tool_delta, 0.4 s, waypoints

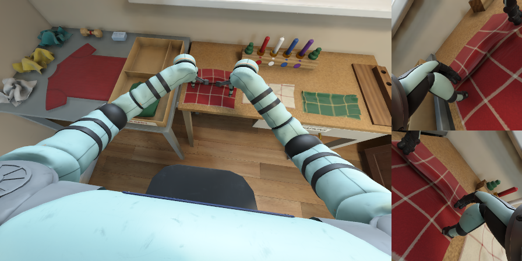R 152 535 418, 0 100 -6, 16 6 99, 57, tips 13 6 104, 18 71 105, 4 80 105. L -19 537 462, -1 100 0, -16 0 -99, 29, tips 13 -18 104, 18 -59 105, 4 -60 105. Base. Head 7 59. Camera 1309, -2 93 37, 100 2 0

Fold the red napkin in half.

R500497505502500500493t500500500i500502500m500483500 L500500503500500500499t500499500i500499500m500499500
